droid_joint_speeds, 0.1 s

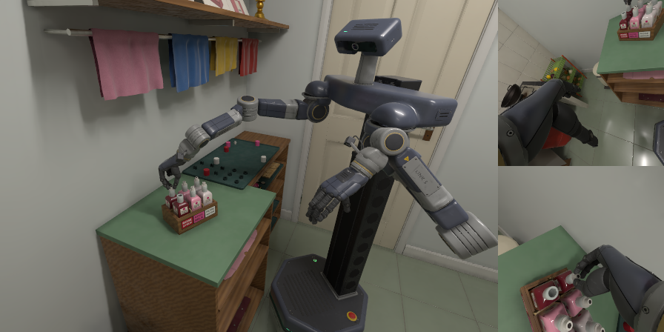R joints 6 89 -102 42 64 -65 71, 719 -109 164, 0 0 -100, 90 -43 0, 5, tips 15 35 124, 24 55 125, 6 55 125, -10 42 56, -22 42 51. L joints 101 63 -54 144 79 -101 28, 293 294 264, 0 0 -100, -100 0 0, 96, tips 15 12 123, 21 -106 124, 4 -106 125, -13 -107 122, -28 -104 102. Torso joints 579. Base. Camera 677 765 678, -26 -85 -45, -96 28 4

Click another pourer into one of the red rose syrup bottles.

[0.00, 0.00, 0.00, 0.00, 0.00, 0.00, 0.00, 0.96, -0.005, -0.046, 0.010, 0.005, 0.025, 0.005, 0.000, 0.020, 0.010, 0.000, 0.000, 0.000, 0.000, 0.000, 0.000, 0.00, 0.00, 0.00, 0.00, 0.00, 0.00, 0.00, 0.00, 0.000, 0.000, 0.000, 0.000, 0.000, 0.000, 0.000, 0.000, 0.000, 0.000, 0.000, 0.000, 0.000, 0.000, 0.000, 0.000, 0.000, 0.000, 0.00]
